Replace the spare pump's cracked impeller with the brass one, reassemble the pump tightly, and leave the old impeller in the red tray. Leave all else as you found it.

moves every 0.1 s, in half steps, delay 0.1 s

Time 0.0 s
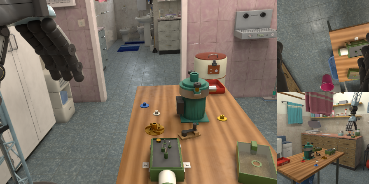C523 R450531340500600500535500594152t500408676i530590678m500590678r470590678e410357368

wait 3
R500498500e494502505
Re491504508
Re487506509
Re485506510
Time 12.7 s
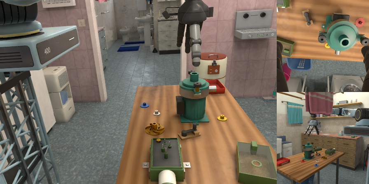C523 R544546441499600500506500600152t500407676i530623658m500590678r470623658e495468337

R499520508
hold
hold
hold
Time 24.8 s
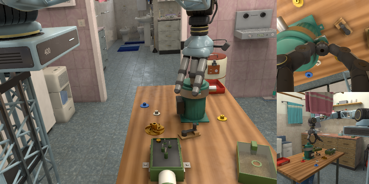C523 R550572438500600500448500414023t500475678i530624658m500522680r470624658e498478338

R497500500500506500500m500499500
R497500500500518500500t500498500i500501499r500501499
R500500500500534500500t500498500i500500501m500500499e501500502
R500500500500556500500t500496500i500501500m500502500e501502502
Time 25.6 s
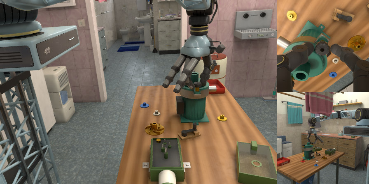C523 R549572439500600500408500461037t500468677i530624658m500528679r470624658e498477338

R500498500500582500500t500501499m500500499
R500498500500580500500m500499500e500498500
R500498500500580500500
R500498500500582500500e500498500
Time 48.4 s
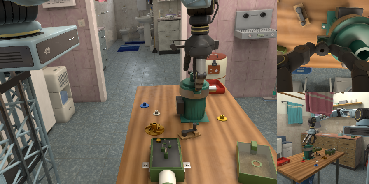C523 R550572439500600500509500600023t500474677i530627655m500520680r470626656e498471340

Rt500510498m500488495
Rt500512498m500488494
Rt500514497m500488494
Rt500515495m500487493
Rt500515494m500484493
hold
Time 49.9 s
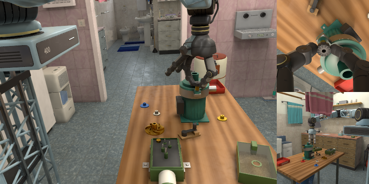C523 R550572439500600500432500573021t500478676i530627655m500523678r470626656e498473340

R498500501500422500500e499512496
R500498503500420500500
R500498503500420500500e501502502
R498500501500422500500e500506500
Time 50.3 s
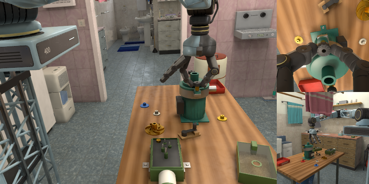C523 R550572439500600500401500514022t500478676i530627655m500523678r470626656e498475340

R500500500500422500500e498510494
R500498500500422500500
R498500501500422500500e500504500
R498500501500420500500e498510494
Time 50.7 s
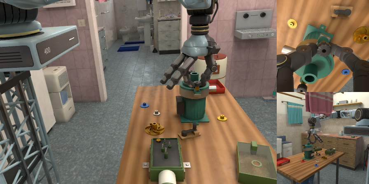C523 R550572439500600500410500457022t500479676i530627655m500523678r470626656e498476339

R500500500501420502500
R500498500500426500500e500500500
R498494501500454500500
R500488500
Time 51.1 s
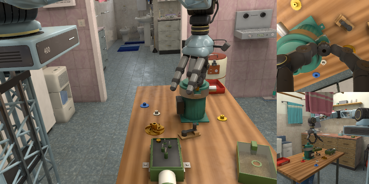C523 R550572439500600500442500418022t500479676i530627655m500524678r470626656e498477339

hold
R500498500
hold
hold
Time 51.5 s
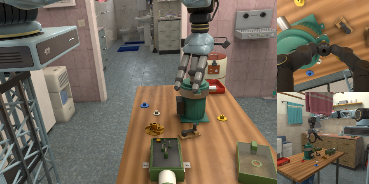C523 R550570439500600500448500414022t500479676i530627655m500524678r470626656e498476339

R500482500500512500500
R500462500500526500500e495480497
R500446497500544500500e492470497
R499440493500558500500e488464495
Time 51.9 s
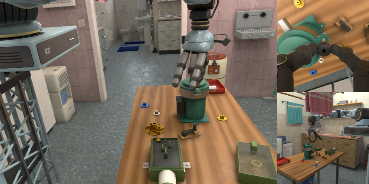C523 R550565439500600500437500422022t500479676i530627655m500524678r470626656e497472339

R501436486500572500500e482456492
R502436480498580501500e479450491
R501440465500586503500e470450484
R504450452501590502500e461454476
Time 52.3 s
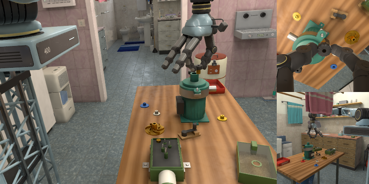C523 R550552436500600500406500467022t500479676i530627655m500524678r470626656e492462336

R505470435500592500500e456462470
R504494428498592501500e454468468
R503518429500592503500e458480470
R504532434501590502500e465494472
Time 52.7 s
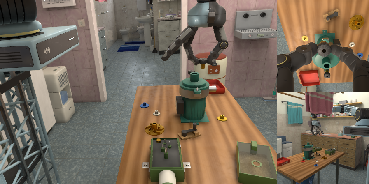C523 R551547422499600500406499535022t500479676i530627655m500524678r470626656e483455330

R503544442500588500500e474504475
R502552451500586500500e480504483
R502556459500584500500e485506486
R501556465500582500500e490510488
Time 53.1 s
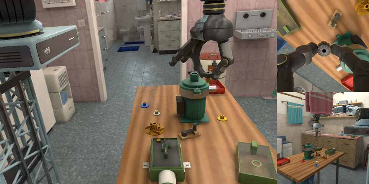C523 R552556411499600501441499581022t500479676i530627655m500524678r470626656e479456326

R500558469500580500500e495512491
R499560474500578500500e498512494
R499560480500578500500e500516494
R500560484502576499500e505522496
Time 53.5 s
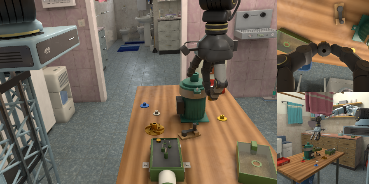C523 R552570404500600502505498600022t500479676i530627655m500524678r470626656e478459324

R500560487502574499500e507520499
R499560490500572500500e510520502
R499564496500566500500e513528502
R502572499499554498500e518540503
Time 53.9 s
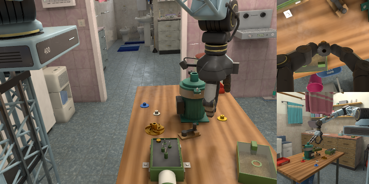C523 R552583401501600502557498582022t500479676i530627655m500524678r470626656e480464325

R500590500499530498500e522554505
R498602501e524564506
R498588501502500499500e518558506
R500564500e511540504
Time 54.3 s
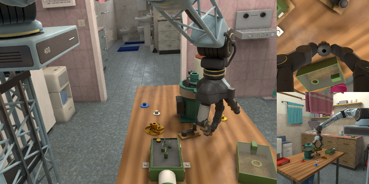C523 R552603401501600501572498570022t500479676i530627655m500524678r470626656e485477326

R499540498e508528503
R499524498499500498500e504518502
R500510500e500504500
R498504501
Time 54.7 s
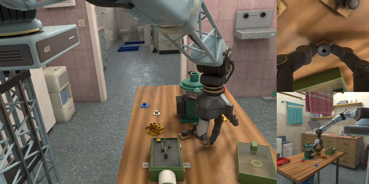C523 R552611401502600501572498569021t500479676i530627655m500524678r470626656e486481326

hold
hold
Rt500499500m500496500
Rm500499500
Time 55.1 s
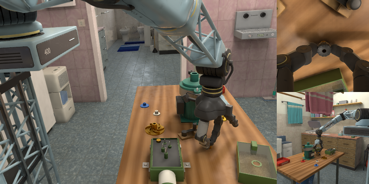C523 R552611401502600501572498569022t500479676i530627655m500524678r470626656e486481326

Rm500500499
R500500500m500500499
Rm500501500
R500492500500502500500t500499500
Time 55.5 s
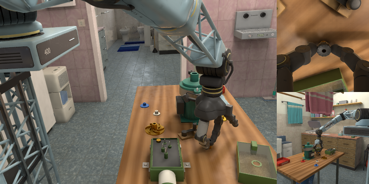C523 R552611401502600501572498569025t500477676i530627655m500525678r470626656e486481326

R500462503500506500500t500497500m500503500
R501428510500514500500t500491500i500499501m500506500e489452496
R500412531500536500500t500490500m500507499r500499501e498448507
R500412555501558502500t500492500m500504500e514450522
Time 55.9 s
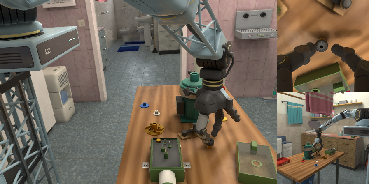C523 R552601402503600501578497563033t500473676i530626655m500529679r470626656e485472327

R503416571500568503500t500496500i500499501m500501500e526446536
R501420578500570503500i500499501m500499500e530450541
R501424581500570503500e531452545
R502426582501570502500e532454549
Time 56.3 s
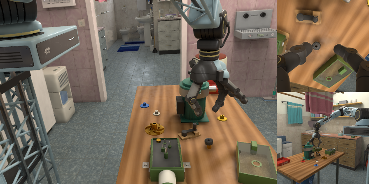C523 R552585416502600500597498524042t500467676i530625656m500532678r470625656e489464333

R502428585500570500500e533450556
R502428588500570500500e532450559
R500432592501570502500e532450565
R501436594501572502500e533454569
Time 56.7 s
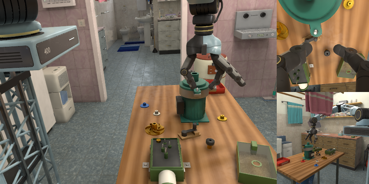C523 R552569434502600499596498472041t500467676i530625657m500531678r470625657e496453345

R502440598501574502500e533458575
R502446604501572502500e532458580
R502462607501572502500e534468586
R502484607501572502500e537478589
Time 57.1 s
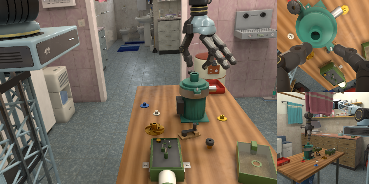C523 R552555458500600499562499422041t500467676i530625657m500531678r470625657e505441366

R502528591500570500500e541502581
R502562567502566499500e539520567
R500576534502548499500e530530541
R499566511502526499500e520530520
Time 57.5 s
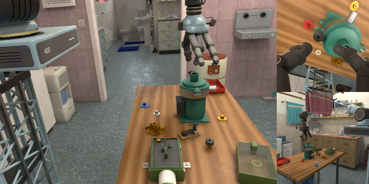C523 R552561475500600499521499402041t500467676i530625657m500531678r470625657e511442379

R497552500502510499500e512526505
R499536498
R500518500
R500506500
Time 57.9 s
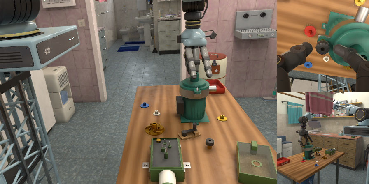C523 R552573476500600500509500400040t500467676i530625657m500530678r470625657e515448382

hold
hold
Rt500510500i500501499m500501500r500501499
Rm500486501
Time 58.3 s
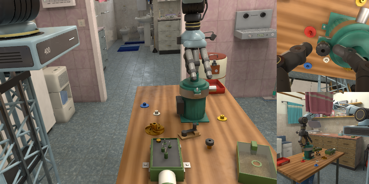C523 R552573476500600500509500400039t500467676i530625657m500530678r470625657e515448382

hold
Rm500488500
Rt500504499
Rt500507499
Rt500509498
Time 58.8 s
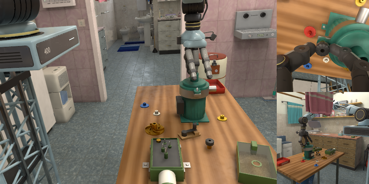C523 R552573476500600500509500400023t500475676i530626656m500522680r470626656e515448382

Rt500511498
Rt500512497
Rt500512496
hold
hold
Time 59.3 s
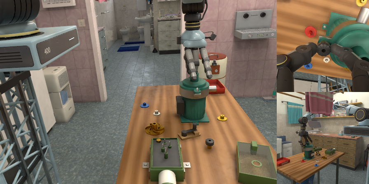C523 R552573477500600500509500400022t500478676i530626656m500524680r470626656e515448382

R499500496500472500500
R499500496500448500500e501516486
R499500496500460500500
hold
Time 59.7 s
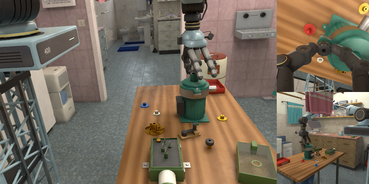C523 R552573477500600500533500406022t500478676i530626656m500524680r470626656e515450381

hold
hold
R500500494500466500500
R500500494500432500500e501520483
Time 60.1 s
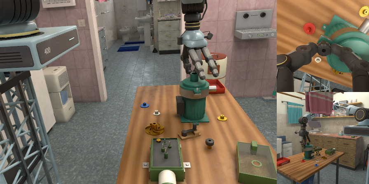C523 R552573477500600500542500409022t500478676i530626656m500524680r470626656e515450381

R500500494500418500500
R500500494500416500500e501524483
R500500494500416500500
R500500494500418500500e501524483
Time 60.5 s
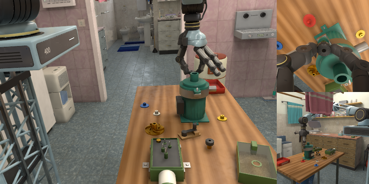C523 R552573476500600500587500451022t500478676i530626656m500524680r470626656e516455378

R502500496500418500500
R502500496500416500500e501522486
R502500496500416500500
R503500495500418500500e501520489
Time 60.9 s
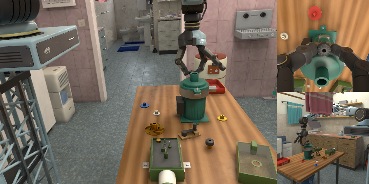C523 R552573476500600500599499510022t500479676i530626656m500524680r470626656e516459375

R503500495498418501500e502522490
R503500497498418501500
R503500497500418500500e501518492
R503500497500418500500
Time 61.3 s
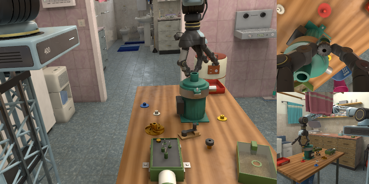C523 R552573475500600500575500566022t500479676i530626656m500525680r470626656e516463373

R503500497500418500500e501518492
R504500499500418500500
R503500500500418500500e502516496
R503500500500418500500e502518496
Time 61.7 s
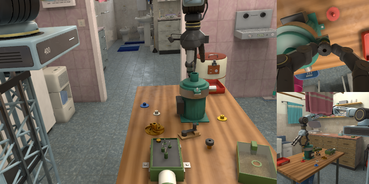C523 R553573475500600500531499595022t500479676i530626656m500525680r470626656e516465372

R503500500498418501500e502516496
R503500500498418501500
R501500502500418500500e503514500
R500500500499418498500
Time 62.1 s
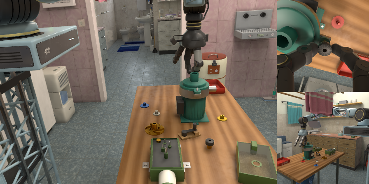C523 R553573475500600500463500593022t500480676i530626656m500525680r470626656e517469371

R500500500499418498500e502512499
R500498503500418500500
R498498501500418500500e502512499
R498500501500418500500
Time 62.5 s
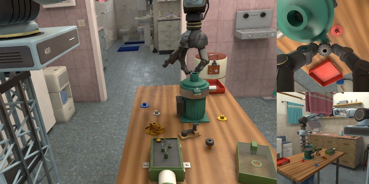C523 R553573476500600500416500554022t500480676i530626656m500526681r470626656e517472370

R498500501500418500500e500508497
R497498500499418498500e500510497
R497498500499418498500
R496498501500418500500e500510497
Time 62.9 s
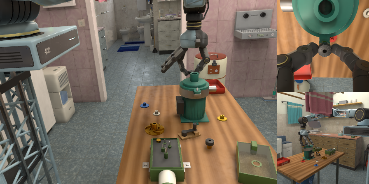C523 R553573476500600500400500503022t500480676i530626656m500526681r470626656e517473370

R496498501500418500500
R497500500500418500500e500510497
R496500498500418500500
R496498498500418500500e499506496
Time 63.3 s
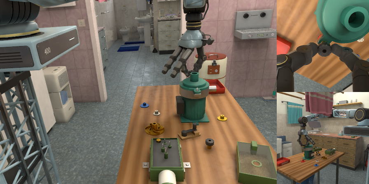C523 R553573476500600500421500438022t500479676i530626656m500525681r470626656e517475370

R496498498500418500500e500510497
R496500498500424500500
R497500497500454500500
R497498497499484498500e498500494
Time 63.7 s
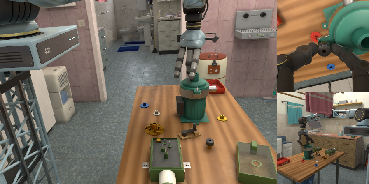C523 R553573477499600500460500408022t500479676i530626656m500525681r470626656e517477370

hold
hold
R499498496500502500500t500499500m500494498
Rm500498500
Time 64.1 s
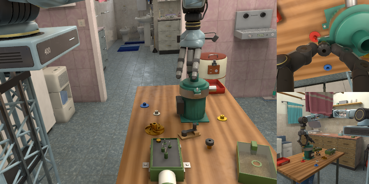C523 R553572477500600500463500407022t500479676i530626656m500524681r470626656e517477370

Rm500501500
R499500498500506500500
R500500500500518500500t500501499m500502500
R500498500500534500500m500502500e500498500
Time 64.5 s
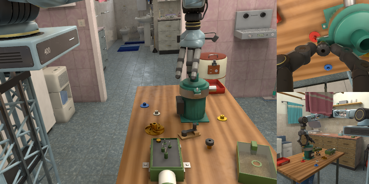C523 R553572476500600500459500409026t500476676i530626656m500525681r470626656e517477369

R499498498500556500500t500498500m500504500
R499498498500574500500t500495499m500505499e499494498
R500498500500582500500t500492499i500499501m500505498r500499501
R500498500500582500500m500502498e501496504
